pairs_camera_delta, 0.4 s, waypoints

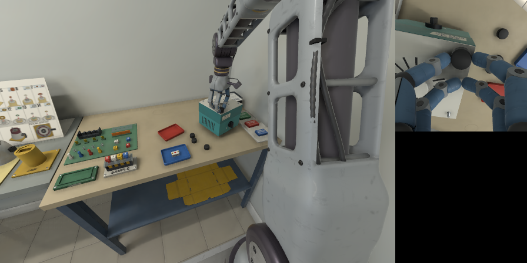R 96 -115 674, 0 78 63, -62 49 -61, 27, tips 19 -21 147, 18 22 146, -18 8 143, -18 -8 143. Base. Head -19 39. Camera 503, 0 -78 -63

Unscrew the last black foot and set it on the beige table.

position x=+15 y=-4 z=+5 rotation rx=+0.0 ry=+42.9 rz=+34.4 grip=+7 thumb thumb_x=+0 thumb_y=-4 thumb_z=+0 index index_x=+0 index_y=+3 index_z=+0 middle middle_x=+0 middle_y=+14 middle_z=+3 ring ring_x=+0 ring_y=-15 ring_z=+3 | base forward=+0 left=+0 turn_left=+0.0
